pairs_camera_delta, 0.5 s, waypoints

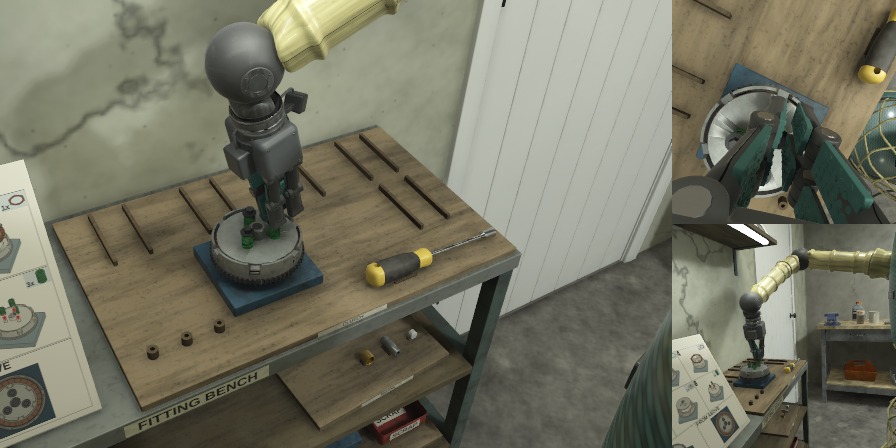R -74 -24 978, 11 66 74, 65 52 -55, 9. Base. Camera 747, 6 -76 -65

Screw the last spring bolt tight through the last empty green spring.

position x=+2 y=+9 z=-8 rotation rx=-4.0 ry=+51.8 rz=+43.7 grip=-9 | base forward=+0 left=+0 turn_left=+0.0
